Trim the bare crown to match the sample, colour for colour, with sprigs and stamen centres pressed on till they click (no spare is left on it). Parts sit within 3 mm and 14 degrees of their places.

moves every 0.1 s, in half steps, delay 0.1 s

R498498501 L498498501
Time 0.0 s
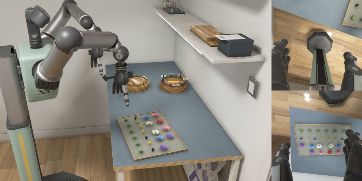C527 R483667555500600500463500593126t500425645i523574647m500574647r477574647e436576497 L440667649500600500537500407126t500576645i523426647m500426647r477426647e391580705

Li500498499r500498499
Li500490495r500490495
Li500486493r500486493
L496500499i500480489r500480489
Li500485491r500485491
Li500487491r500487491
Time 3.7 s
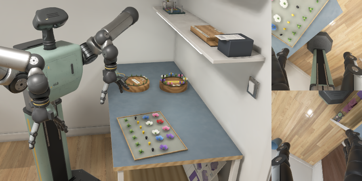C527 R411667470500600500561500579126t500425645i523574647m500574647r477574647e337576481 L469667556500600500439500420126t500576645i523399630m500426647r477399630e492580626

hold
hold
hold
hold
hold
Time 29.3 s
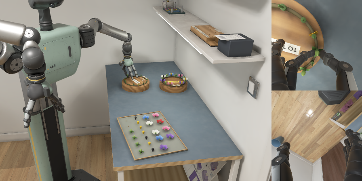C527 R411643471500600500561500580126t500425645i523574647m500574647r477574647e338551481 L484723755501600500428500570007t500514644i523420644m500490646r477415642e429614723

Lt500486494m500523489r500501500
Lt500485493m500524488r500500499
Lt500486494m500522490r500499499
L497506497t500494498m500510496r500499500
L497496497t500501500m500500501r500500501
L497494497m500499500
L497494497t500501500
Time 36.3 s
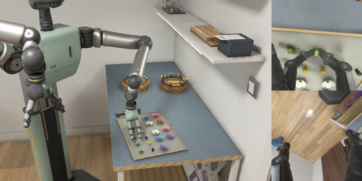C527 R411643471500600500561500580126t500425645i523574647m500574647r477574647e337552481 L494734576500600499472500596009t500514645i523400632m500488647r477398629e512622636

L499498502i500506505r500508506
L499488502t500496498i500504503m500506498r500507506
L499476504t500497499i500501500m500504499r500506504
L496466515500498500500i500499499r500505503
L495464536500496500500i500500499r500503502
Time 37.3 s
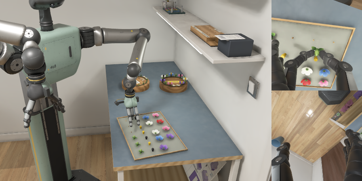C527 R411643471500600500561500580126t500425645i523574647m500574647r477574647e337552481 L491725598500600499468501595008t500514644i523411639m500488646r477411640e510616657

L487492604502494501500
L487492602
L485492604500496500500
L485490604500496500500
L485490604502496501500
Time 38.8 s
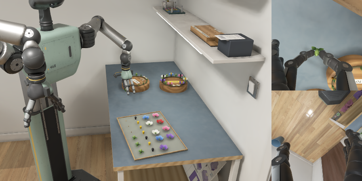C527 R411643471500600500561500580126t500425645i523574647m500574647r477574647e338552481 L483718685500600500456500590008t500514644i523411640m500488646r477412640e434610722

L487492604500494500500
L485492604500494500500
L487490602e464488496
L487490604502496499500e472490497
L485492604502494501500e484492498
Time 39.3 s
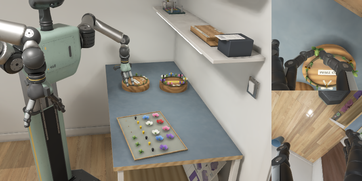C527 R411643471500600500561500580126t500425645i523574647m500574647r477574647e338551481 L481716714500600500452501588008t500514644i523411640m500488646r477412640e418606722

L486494598500494500500
L489500580
L490508560502498499500
L496514532502498501500
L498514508
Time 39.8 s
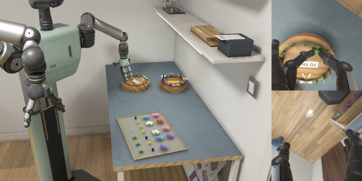C527 R411643471500600500561500580126t500425645i523574647m500574647r477574647e338551481 L478717736501600500449500586008t500514644i523411640m500488646r477412640e417604722

L499508498
hold
hold
hold
hold
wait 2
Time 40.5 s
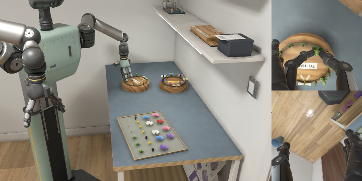C527 R411643471500600500561500580126t500425645i523574647m500574647r477574647e338551481 L478718736500600500449500586008t500514644i523411640m500488646r477412640e418605722

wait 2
L498498499500492500500
L498498499500486500500
L498500501500484500500
L496500501500486500500
L496502499
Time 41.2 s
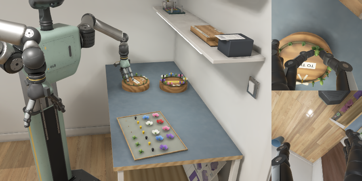C527 R411643471500600500561500580126t500425645i523574647m500574647r477574647e338551481 L478719736500600500442500581008t500514644i523411640m500488646r477412640e418606722

L498504499
L500506500
L498508499
hold
L498500499
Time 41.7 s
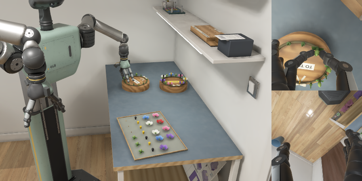C527 R411643471500600500561500580126t500425645i523574647m500574647r477574647e338551481 L478720737500600500439500579008t500514644i523411640m500488646r477412640e418607722

hold
hold
L498502499t500494498i500501501m500509497r500501500
L498506499t500493498i500503502r500503502
L496508499i500504502m500510496r500505503
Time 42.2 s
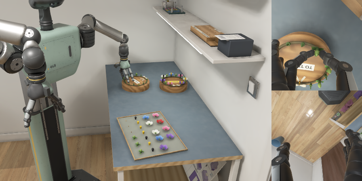C527 R411643471500600500561500580126t500425645i523574647m500574647r477574647e338551481 L478721737500600500439500579008t500514644i523411640m500488646r477412640e418607722

L496508499i500503501r500506503
L496510499i500503502r500504502
L496514499t500491496i500505502m500511496r500503501
L496514501t500490495m500513495r500504501
L496514501498500499500t500488495i500503501m500515494
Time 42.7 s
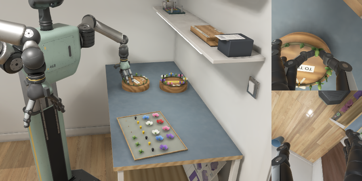C527 R411643471500600500561500580126t500425645i523574647m500574647r477574647e338551481 L478722737500600501439500579006t500514645i523417643m500489645r477418643e419608722

Lt500487495i500503501m500517493r500502501
Lt500486494m500520491
Lt500485494m500521490
L496506499t500492497i500500501m500511496
L496498499t500501500i500498499m500500501e492506500
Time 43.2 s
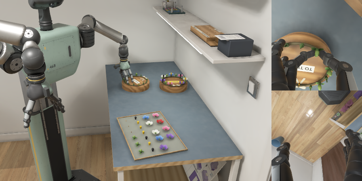C527 R411643471500600500561500580126t500425645i523574647m500574647r477574647e338551481 L478723737501600500439501579006t500513644i523422645m500490645r477422645e419608722

L496494499i500499499m500499500e492500500
L496494499t500501500e498498499
L496484499t500501500m500500499
L496466499i500498499m500499500r500498499
L496456491t500503500m500497500
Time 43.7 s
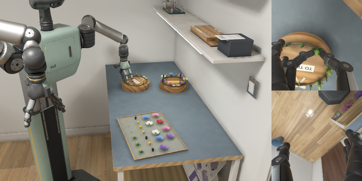C527 R411643471500600500561500580126t500425645i523574647m500574647r477574647e338552481 L478721737501600500439501579010t500515644i523421644m500487645r477422645e417608722

L500460475500502500500t500503500i500489495m500496501r500489494
L505474450500504500500t500503500i500485492m500496501r500484491
L511490420500506500500i500487491m500497501r500484490
L512500402500506500500t500502501i500489492r500487491e506508502
L513504398500506500500i500491493m500498500r500491493e512516503
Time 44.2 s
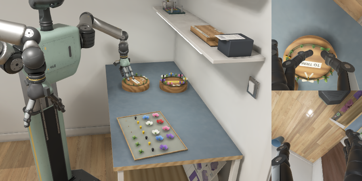C527 R411643471500600500561500580126t500425645i523574647m500574647r477574647e338552481 L479713726501600500441500581017t500519644i523407637m500484646r477407637e415603722

L513506398500506500500t500501500e524514504
L511506395500506500500m500499500e532516504
L511506397498506499500i500499499
L511506397498506501500r500499499
L511506397499506502500
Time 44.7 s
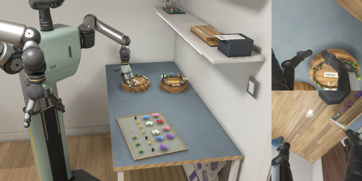C527 R411643471500600500561500580126t500425645i523574647m500574647r477574647e338552481 L482715697501600500446500584020t500520645i523398630m500482646r477398630e422608722

L513508396500506500500i500498498e577520498
L513506398498506499500i500498498e583520493
L512506400498506499500e593516486
L510506399500506500500e606518477
L510506399500506500500
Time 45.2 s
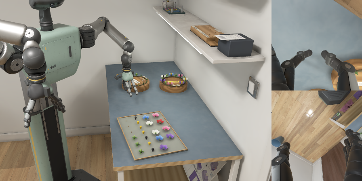C527 R411643471500600500561500580126t500425645i523574647m500574647r477574647e338552481 L486717669500600500451500587020t500520645i523399631m500482646r477398629e445612720

L513506398500506500500
L512506400500506500500
L510506399498506499500
L511506397498506499500
L510504399500506500500
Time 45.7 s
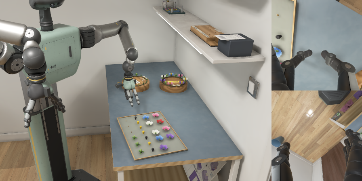C527 R411643471500600500561500580126t500425645i523574647m500574647r477574647e338552481 L489719640500600500456500590020t500520645i523399631m500482646r477398629e478615705

L513504398500506500500e598502396
L513506398498506499500
L513506398498506499500
L510506401500506500500
L510504399498506499500
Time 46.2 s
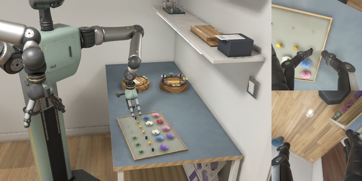C527 R411643471500600500561500580126t500425645i523574647m500574647r477574647e337552481 L492721611500600500461500592020t500520645i523399631m500482646r477398629e503617676

L511506397498506499500
L513506398500506500500e531504390
L512506400500506500500e523500392
L513506398498506499500
L511506404498506499500
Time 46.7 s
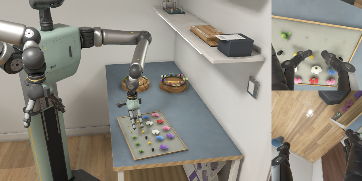C527 R411643471500600500561500580126t500425645i523574647m500574647r477574647e337551481 L495723583500600500466500594020t500520645i523399631m500482646r477398629e512618646

L511506412499506498500
L508510430
L504518455498504499500
L502518478
hold
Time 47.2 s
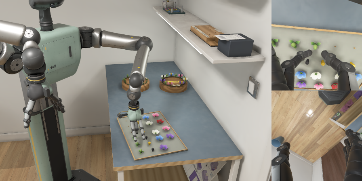C527 R411643470500600500561500580126t500425645i523574647m500574647r477574647e337551481 L498727561500600500471500596020t500520645i523399631m500482646r477398629e512621625

hold
hold
hold
hold
hold
hold
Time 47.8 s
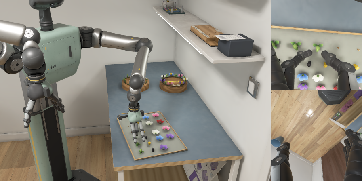C527 R411643471500600500561500580126t500425645i523574647m500574647r477574647e337551481 L498728560500600499471501596020t500520645i523399631m500482646r477398629e512622625

L501498504
hold
hold
L498500501
L498502501
L498520501500502500500
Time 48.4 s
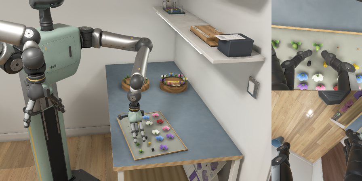C527 R411643471500600500561500580126t500425645i523574647m500574647r477574647e337551481 L498728560500600499471501596020t500520645i523399631m500482646r477398629e512622625

L498534501
L498530501e497512489
L499516502
hold
hold
